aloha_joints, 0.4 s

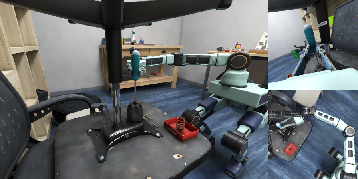R joints 65 91 89 75 -1 50 88, 703 -46 783, 50 86 -1, 86 -50 1, 21. Torso joints 25. Base. Camera 942 390 886, -45 -83 -33, -88 47 0
[1.139, 1.594, 1.558, 1.305, -0.011, 0.877, 1.537, 0.15, 0.025, 0.000, 0.000, 0.000]

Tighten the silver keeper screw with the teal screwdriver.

[1.034, 1.589, 1.555, 1.098, -0.003, 1.102, 1.533, 0.00, 0.025, 0.000, 0.000, 0.000]
